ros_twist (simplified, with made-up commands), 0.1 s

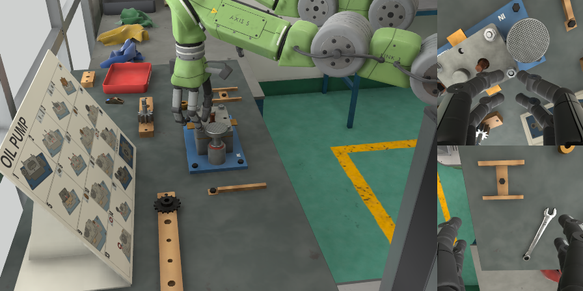R 444 -432 111, 0 0 -100, 100 1 0, 126, tips 18 -74 147, 18 74 146, -18 74 147, -18 -75 147. L 535 -71 99, 0 0 -100, 49 87 0, 16, tips 19 16 146, 18 -16 147, -18 -16 146, -18 16 147. Base. Camera 584 834 606, -10 -84 -54, -99 12 -2

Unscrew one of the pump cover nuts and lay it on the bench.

right_twist: {linear: {x: 0.000, y: 0.000, z: 0.000}, angular: {x: 0.00, y: 0.00, z: 0.00}}
right_gripper: {position: 0.126}
right_thumb: {thumb_x: 0.000, thumb_y: 0.000, thumb_z: 0.000}
right_index: {index_x: 0.000, index_y: 0.000, index_z: 0.000}
right_middle: {middle_x: 0.000, middle_y: 0.000, middle_z: 0.000}
right_ring: {ring_x: 0.000, ring_y: 0.000, ring_z: 0.000}
left_twist: {linear: {x: -0.009, y: -0.012, z: -0.026}, angular: {x: -0.07, y: -0.02, z: -0.61}}
left_gripper: {position: 0.017}
left_thumb: {thumb_x: 0.000, thumb_y: 0.000, thumb_z: 0.000}
left_index: {index_x: 0.000, index_y: 0.000, index_z: 0.000}
left_middle: {middle_x: 0.000, middle_y: 0.000, middle_z: 0.000}
left_ring: {ring_x: 0.000, ring_y: 0.000, ring_z: 0.000}
cmd_vel: {linear: {x: 0.000, y: 0.000}, angular: {z: 0.00}}
